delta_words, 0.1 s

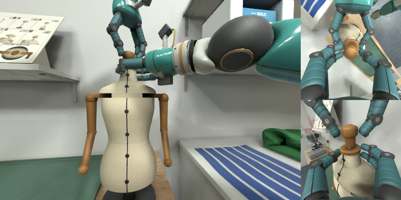R -60 -71 295, -79 1 61, 61 0 79, 46, tips 0 -32 145, 12 32 147, -12 32 147. L -61 -126 296, 3 100 0, -62 2 -79, 37, tips 0 27 146, 12 -27 147, -12 -27 147. Base. Head 10 2. Camera 1117, 0 3 100, 100 0 0

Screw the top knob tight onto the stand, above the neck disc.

R right 0 close 4t500499500i500495500m500499500 L right 0 open 1t500500500i500499500m500500500 B500500500 E499500
